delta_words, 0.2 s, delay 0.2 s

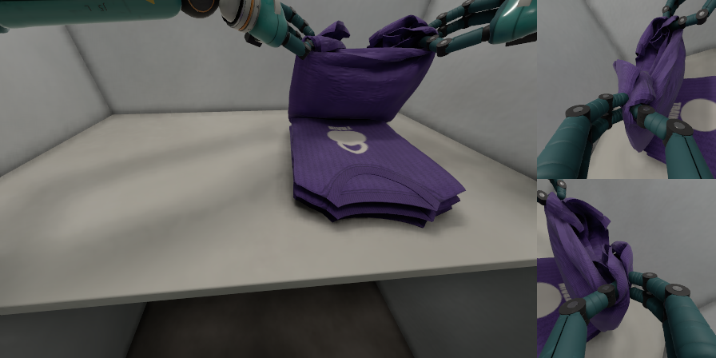R 323 -2 456, -50 25 83, 61 -58 55, 2, tips 0 -10 144, 12 9 145, -12 9 145. L 80 5 473, 75 27 61, 38 58 -72, 0, tips 0 10 144, 12 -6 145, -12 -7 145. Base. Head 10 38. Camera 246, 0 62 79, 100 0 0

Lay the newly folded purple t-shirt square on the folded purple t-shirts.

R left 1 down 7 near 14 tipaway 1 ccw 2 tipright 2 close 2t500511495i500492497m500492497 L left 2 down 7 near 12 tipaway 2 cw 2 tipleft 2t500489495i500507497m500508496 B500500500
